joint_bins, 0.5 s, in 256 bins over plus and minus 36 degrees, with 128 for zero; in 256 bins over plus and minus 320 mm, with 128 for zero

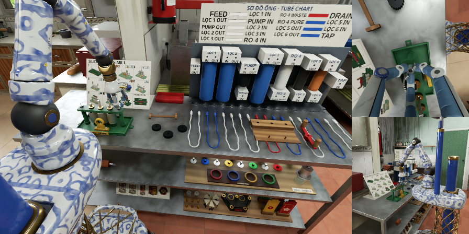R joints 5 23 -3 123 -5 34 -141, 432 -67 141, 0 -7 -100, -73 68 -5, 12, tips 0 -15 147, 13 7 147, -10 7 146. Torso joints 581. Base. Camera -315 -447 649, 80 9 -59, 11 -99 0

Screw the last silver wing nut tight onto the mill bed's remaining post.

112 133 108 123 145 133 208 0 128 128 128 128 128 128 128 128 128 128 128 128 128
